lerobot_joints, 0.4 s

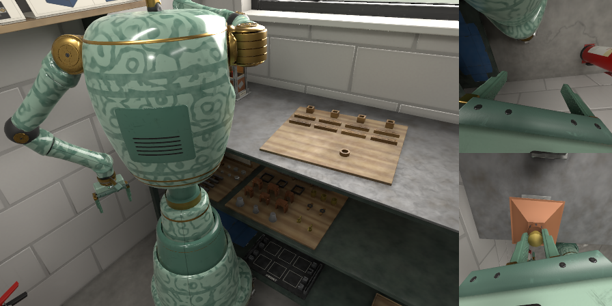R joints 92 1 -76 59 125 -126 -58, 538 4 1115, 0 0 -100, -35 -94 0, 27. L joints -10 52 -55 97 33 -55 104, 131 324 646, 1 1 -100, -56 83 0, 110. Torso joints 401. Base. Camera -834 -211 1497, 84 4 -54, 1 -100 -6
{"right_j1.pos": 91.8, "right_j2.pos": 1.0, "right_j3.pos": -76.1, "right_j4.pos": 59.1, "right_j5.pos": 125.0, "right_j6.pos": -125.5, "right_j7.pos": -58.3, "right_grip.pos": 24, "left_j1.pos": -9.7, "left_j2.pos": 51.8, "left_j3.pos": -54.8, "left_j4.pos": 96.8, "left_j5.pos": 33.2, "left_j6.pos": -54.7, "left_j7.pos": 103.7, "left_grip.pos": 100, "t1.pos": 401.3, "forward.pos": 0.0, "left.pos": 0.0, "turn_left.pos": 0.0}

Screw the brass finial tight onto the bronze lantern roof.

{"right_j1.pos": 96.8, "right_j2.pos": 1.8, "right_j3.pos": -85.4, "right_j4.pos": 59.1, "right_j5.pos": 129.1, "right_j6.pos": -117.4, "right_j7.pos": -12.4, "right_grip.pos": 0, "left_j1.pos": -9.7, "left_j2.pos": 51.8, "left_j3.pos": -54.8, "left_j4.pos": 96.8, "left_j5.pos": 33.2, "left_j6.pos": -54.7, "left_j7.pos": 103.7, "left_grip.pos": 100, "t1.pos": 401.3, "forward.pos": 0.0, "left.pos": -0.1, "turn_left.pos": 0.0}
